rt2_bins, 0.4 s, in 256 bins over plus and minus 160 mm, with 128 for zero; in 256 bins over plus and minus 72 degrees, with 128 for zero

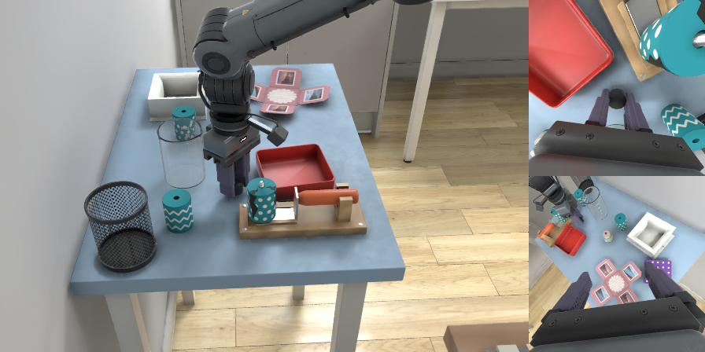R 426 -43 238, 30 51 -81, 77 -63 -12, 94. L 489 343 24, 0 0 -100, 65 76 0, 29. Base. Camera 467 1075 612, -3 -79 -62, -100 5 -1

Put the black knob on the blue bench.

0 128 128 128 128 128 128 0 128 128 121 128 128 127 255 128 128 128
